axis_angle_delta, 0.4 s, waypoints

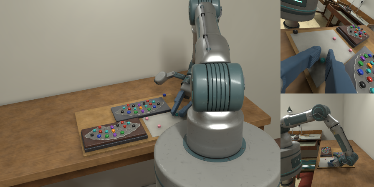R 458 77 29, -71 50 -49, 50 85 15, 17. Base. Camera -724 154 755, 88 5 -47, 1 -100 -8

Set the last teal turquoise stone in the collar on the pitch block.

position: -0.1 0.1 -0.2; rotation: 0.59 -0.81 0.04 0.5; gripper: 0.7
base: 0.0 0.0 0.0
